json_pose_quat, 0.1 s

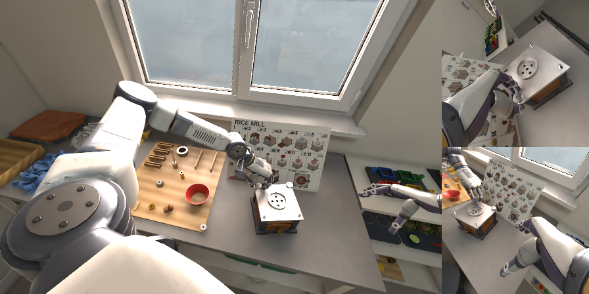R 633 -102 223, -35 26 -90, 61 79 0, 96, tips 15 -12 123, 21 106 124, 4 106 125, -13 107 122, -28 104 102. L 532 242 129, 0 1 -100, -63 77 1, 30, tips 15 -24 124, 24 -69 125, 6 -70 125, -10 -40 66, -21 -38 59. Base. Camera 111 56 754, 53 49 -69, 68 -74 0
{"right": {"position": [0.633, -0.102, 0.223], "rotation": [0.211, -0.315, -0.923, -0.071], "gripper": 0.096, "thumb": [0.015, -0.012, 0.123], "index": [0.021, 0.106, 0.124], "middle": [0.004, 0.106, 0.125], "ring": [-0.013, 0.107, 0.122], "little": [-0.028, 0.104, 0.102]}, "left": {"position": [0.532, 0.242, 0.129], "rotation": [0.001, -0.336, 0.942, 0.004], "gripper": 0.030, "thumb": [0.015, -0.024, 0.124], "index": [0.024, -0.069, 0.125], "middle": [0.006, -0.070, 0.125], "ring": [-0.010, -0.040, 0.066], "little": [-0.021, -0.038, 0.059]}, "base": [0.000, 0.000, 0.000]}

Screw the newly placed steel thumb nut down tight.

{"right": {"position": [0.632, -0.102, 0.223]}, "left": {"position": [0.531, 0.241, 0.129], "rotation": [0.000, -0.423, 0.906, 0.003], "gripper": 0.029, "thumb": [0.016, -0.024, 0.124], "index": [0.024, -0.068, 0.125], "little": [-0.021, -0.039, 0.059]}}
